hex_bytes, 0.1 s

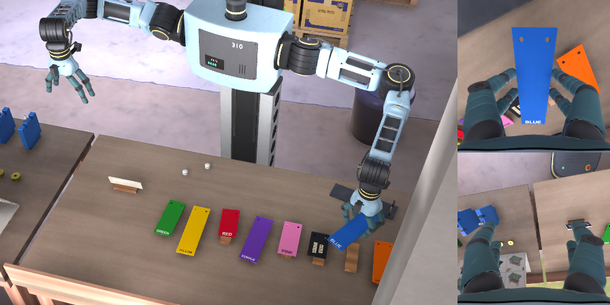R -485 1087 1326, 0 100 0, 92 0 -39, 112, tips 19 -66 131, 19 66 131, -19 66 131, -19 -66 131. L 387 1281 967, 0 100 -1, 65 -1 -76, 51, tips 19 34 131, 19 -34 131, -19 -34 131, -19 34 131. Base. Camera 1352, 0 72 70, 100 0 0

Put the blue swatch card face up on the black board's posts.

80080080080080080000080080080080080080080080080080080080085B7B57FF7FF8178ED937800800800800800800800800800800800800800800800
